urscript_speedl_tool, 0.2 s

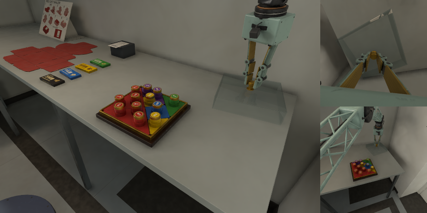R 371 319 647, 12 99 7, -53 0 85, 27. Base. Camera 1236, 1 57 82, 100 -1 0

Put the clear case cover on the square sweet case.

speedl(in_tool([0.001, 0.004, -0.062, 0.00, 0.00, 0.00]), a=5)
rq_move(231)
set_base([0.000, 0.000, 0.00])
